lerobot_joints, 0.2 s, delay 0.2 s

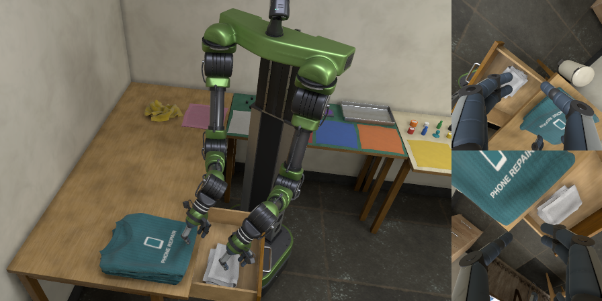R joints -38 23 91 -32 -81 -137, 575 83 958, 9 -1 -100, -98 15 -9, 45, tips 0 -32 146, 12 31 146, -12 31 147. L joints 12 10 111 26 -82 149, 570 268 959, 8 -4 -100, 90 -42 9, 45, tips 0 32 146, 12 -31 147, -12 -31 147. Torso joints 657. Base. Camera 1186 646 2113, -61 -45 -65, -62 78 5
{"right_j1.pos": -38.2, "right_j2.pos": 23.5, "right_j3.pos": 90.6, "right_j4.pos": -31.7, "right_j5.pos": -81.0, "right_j6.pos": -137.4, "right_grip.pos": 36, "right_thumb_x.pos": 0.0, "right_thumb_y.pos": -31.7, "right_thumb_z.pos": 145.6, "right_index_x.pos": 11.5, "right_index_y.pos": 30.6, "right_index_z.pos": 146.5, "right_middle_x.pos": -11.5, "right_middle_y.pos": 30.6, "right_middle_z.pos": 146.7, "left_j1.pos": 11.9, "left_j2.pos": 9.7, "left_j3.pos": 110.6, "left_j4.pos": 25.6, "left_j5.pos": -82.4, "left_j6.pos": 148.5, "left_grip.pos": 36, "left_thumb_x.pos": 0.0, "left_thumb_y.pos": 31.6, "left_thumb_z.pos": 145.8, "left_index_x.pos": 11.5, "left_index_y.pos": -30.9, "left_index_z.pos": 146.6, "left_middle_x.pos": -11.5, "left_middle_y.pos": -30.9, "left_middle_z.pos": 146.7, "t1.pos": 657.3, "forward.pos": 0.0, "left.pos": 0.0, "turn_left.pos": 0.0}

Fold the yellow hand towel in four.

{"right_j1.pos": -38.0, "right_j2.pos": 23.5, "right_j3.pos": 90.6, "right_j4.pos": -31.6, "right_j5.pos": -80.9, "right_j6.pos": -137.4, "right_grip.pos": 36, "right_thumb_x.pos": 0.0, "right_thumb_y.pos": -31.9, "right_thumb_z.pos": 145.6, "right_index_x.pos": 11.5, "right_index_y.pos": 30.8, "right_index_z.pos": 146.5, "right_middle_x.pos": -11.5, "right_middle_y.pos": 31.2, "right_middle_z.pos": 146.7, "left_j1.pos": 11.8, "left_j2.pos": 9.8, "left_j3.pos": 110.5, "left_j4.pos": 25.5, "left_j5.pos": -82.4, "left_j6.pos": 148.6, "left_grip.pos": 36, "left_thumb_x.pos": 0.0, "left_thumb_y.pos": 31.2, "left_thumb_z.pos": 145.8, "left_index_x.pos": 11.5, "left_index_y.pos": -30.9, "left_index_z.pos": 146.6, "left_middle_x.pos": -11.5, "left_middle_y.pos": -30.4, "left_middle_z.pos": 146.6, "t1.pos": 657.2, "forward.pos": 2.0, "left.pos": -2.4, "turn_left.pos": -2.2}
